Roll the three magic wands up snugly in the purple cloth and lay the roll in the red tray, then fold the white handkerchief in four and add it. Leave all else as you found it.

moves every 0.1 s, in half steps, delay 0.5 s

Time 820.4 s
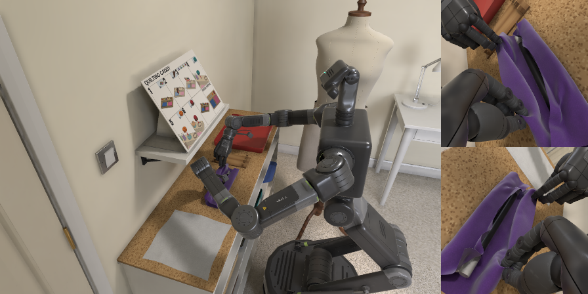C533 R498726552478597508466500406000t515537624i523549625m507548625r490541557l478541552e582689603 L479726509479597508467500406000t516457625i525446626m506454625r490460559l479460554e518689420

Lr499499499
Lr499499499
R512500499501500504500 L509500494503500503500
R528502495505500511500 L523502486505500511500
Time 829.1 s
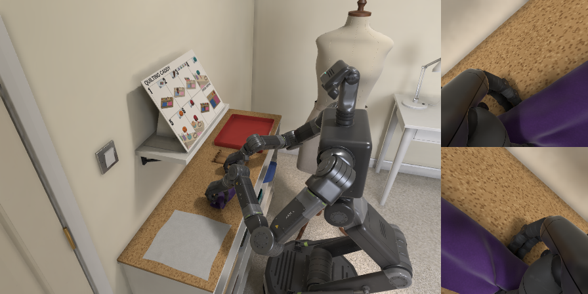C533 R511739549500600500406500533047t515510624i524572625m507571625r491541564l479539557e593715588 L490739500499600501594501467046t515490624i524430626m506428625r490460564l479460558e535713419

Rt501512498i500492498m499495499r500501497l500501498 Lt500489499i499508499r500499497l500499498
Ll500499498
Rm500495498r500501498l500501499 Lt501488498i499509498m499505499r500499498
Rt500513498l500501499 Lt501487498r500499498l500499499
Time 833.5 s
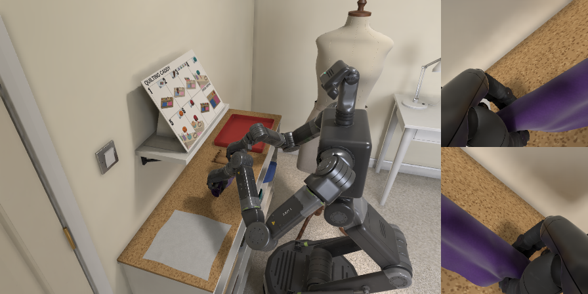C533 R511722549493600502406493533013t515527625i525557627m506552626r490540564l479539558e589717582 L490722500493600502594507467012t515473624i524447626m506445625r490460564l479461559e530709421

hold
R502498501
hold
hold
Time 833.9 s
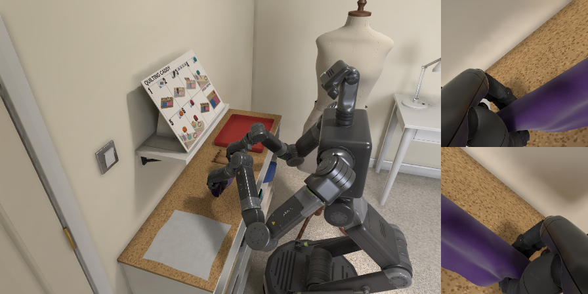C533 R510722549494600502406493533012t515527625i525555627m506552626r490541565l479539558e591726564 L490722500493600502594507467012t515473624i524447626m506445625r490460564l479461559e530709421

hold
B500500499
B501499496
B502499493
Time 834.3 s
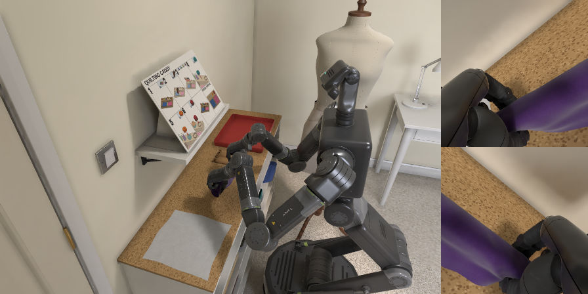C533 R511722549493600502406493533012t515527625i525555627m506552626r490541565l479539558e592728558 L490722500493600502594507467012t515473624i524447626m506445625r490460564l479461559e530709421

B503499491
B504498489
B505497487
B505497485
B505497484
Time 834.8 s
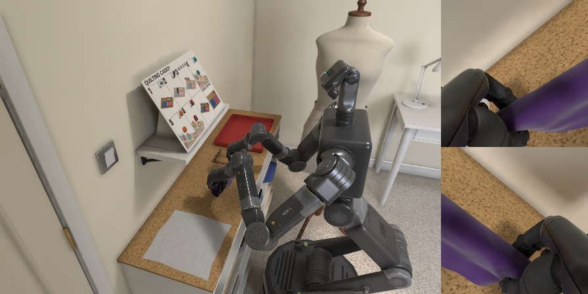C533 R511722550493600502406493534012t515527625i525555627m506552626r490541565l479539558e592728559 L490722501493600502594507466012t515473624i524447626m506445625r490460564l479461559e530709421

B505497483
B506497483
B506497482
B506497482
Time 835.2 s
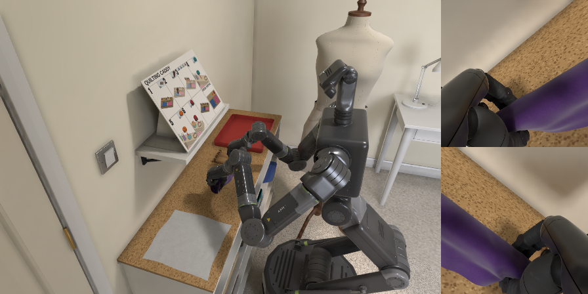C533 R512722555494600503407493537012t515527625i525555627m506552626r490541565l479539558e593728561 L489722507494600502593507463012t515473624i524447626m506445625r490460564l479461559e527709425

B505497483
B505498485
B504498487
B504498489
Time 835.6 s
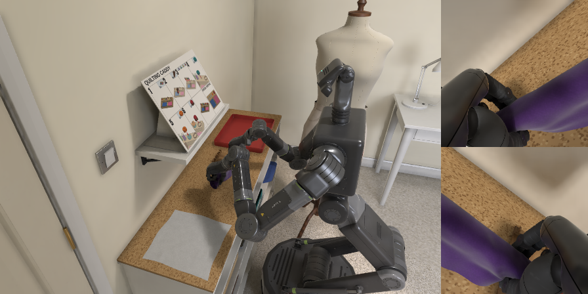C533 R513722562494600503409493541012t515527625i525555627m506552626r490541565l479539558e595728564 L489722515494600502591507459012t515473624i524447626m506445625r490460564l479461559e522709431

B503498491
B502499493
B501499495
hold
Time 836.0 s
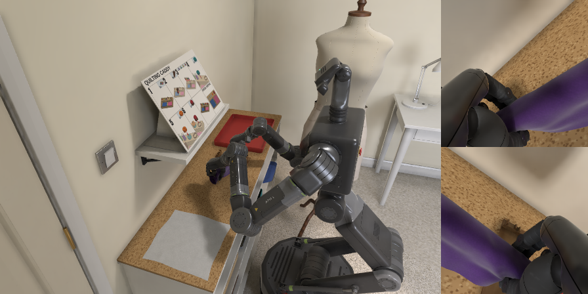C533 R515722569494600503411493546012t515527625i525555627m506552626r490541565l479539558e597728566 L488722523494600503589507454012t515473624i524447626m506445625r490460564l479461559e518709438

B501500498
B501500497
B502499493
B503498491
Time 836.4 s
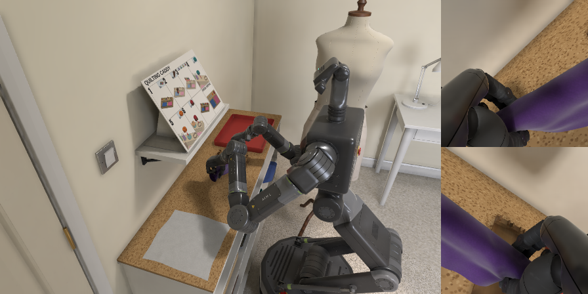C533 R516722572494600503412493548012t515527625i525555627m506552626r490541565l479539558e598728568 L488722527494600503588507452012t515473624i524447626m506445625r490460564l479461559e516709442

B504498488
B505498486
B505497485
B505497484
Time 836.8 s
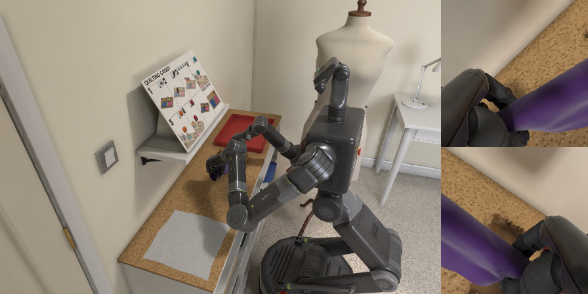C533 R517722573494600503413493549012t515527625i525555627m506552626r490541565l479539558e599728568 L488722528494600503587507452012t515473624i524447626m506445625r490460564l479461559e515709443

B505497483
B506497482
B506497482
B506497483
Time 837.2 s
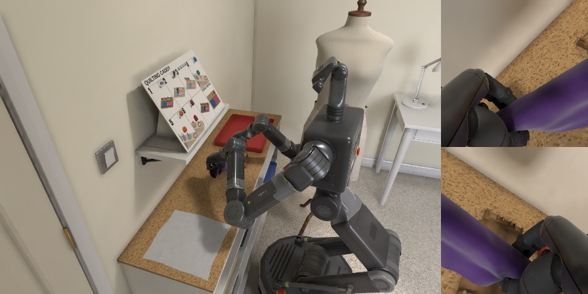C533 R519722578494600504415493552012t515527625i525555627m506552626r490541565l479539558e600728570 L489722534494600503585507448012t515473624i524447626m506445625r490460564l479461559e512709447

B505497484
B504497486
B504498487
B503498490
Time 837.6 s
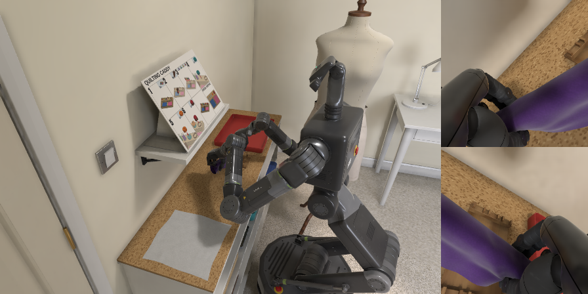C533 R522722585494600504417493556012t515527625i525555627m506552626r490541565l479539558e602728573 L489722542494600503583507444012t515473624i524447626m506445625r490460564l479461559e509709454

L502498500502500500500 B503499492
B502499495
hold
B500500498
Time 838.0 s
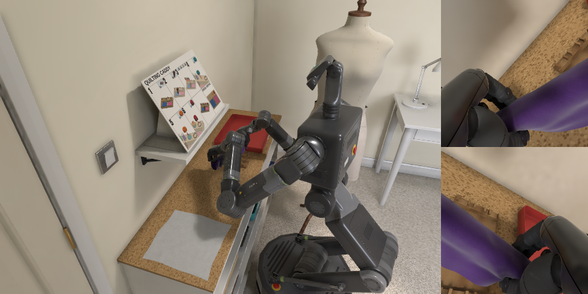C533 R524722591494600504420493559012t515527625i525555627m506552626r490541565l479539558e605728575 L490722550494600504580507441012t515473624i524447626m506445625r490460564l479461559e506709461

B501500496
B502499493
B503498490
B504498488
